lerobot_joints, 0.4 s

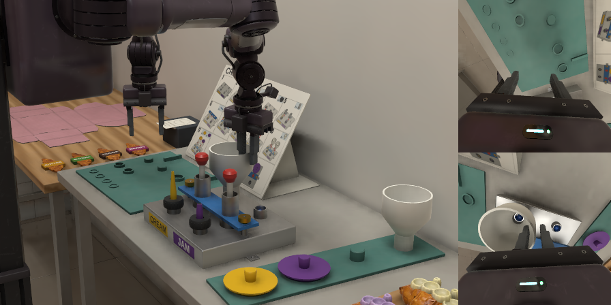R joints 87 -1 -114 66 -66 7 136, 510 35 1012, 1 1 -100, 39 -92 -1, 22. L joints 93 72 -120 111 -65 -9 13, 385 346 1017, 0 0 -100, 91 -40 0, 66. Torso joints 930. Base. Camera -366 -1400 1613, 47 82 -33, 87 -50 -1
{"right_j1.pos": 87.1, "right_j2.pos": -1.2, "right_j3.pos": -114.1, "right_j4.pos": 65.6, "right_j5.pos": -65.7, "right_j6.pos": 6.7, "right_j7.pos": 136.1, "right_grip.pos": 20, "left_j1.pos": 93.1, "left_j2.pos": 71.9, "left_j3.pos": -119.7, "left_j4.pos": 111.0, "left_j5.pos": -64.5, "left_j6.pos": -8.6, "left_j7.pos": 13.2, "left_grip.pos": 60, "t1.pos": 929.8, "forward.pos": 0.0, "left.pos": 0.0, "turn_left.pos": 0.0}

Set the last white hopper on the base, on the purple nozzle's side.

{"right_j1.pos": 89.6, "right_j2.pos": 0.4, "right_j3.pos": -112.2, "right_j4.pos": 68.0, "right_j5.pos": -68.1, "right_j6.pos": 7.5, "right_j7.pos": 136.3, "right_grip.pos": 20, "left_j1.pos": 93.1, "left_j2.pos": 71.8, "left_j3.pos": -119.7, "left_j4.pos": 111.1, "left_j5.pos": -64.6, "left_j6.pos": -8.6, "left_j7.pos": 13.3, "left_grip.pos": 60, "t1.pos": 929.8, "forward.pos": 0.0, "left.pos": 0.0, "turn_left.pos": 0.0}
